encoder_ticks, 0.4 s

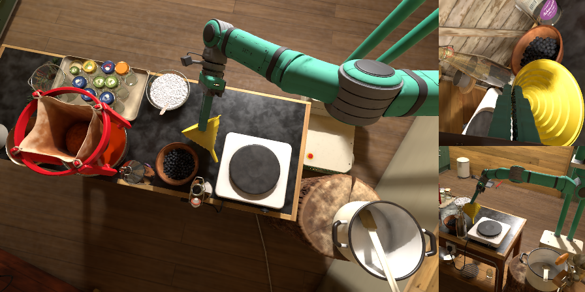R joints 71 97 122 61 111 99 117, 211 -749 969, 81 -4 -58, -55 -39 -74, 4. Camera 403 -650 1660, -20 -4 -98, -20 98 0
2859,3147,3434,2740,3316,3180,3379,4

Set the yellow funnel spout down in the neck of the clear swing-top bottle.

2791,3215,3380,2854,3277,3185,3337,0
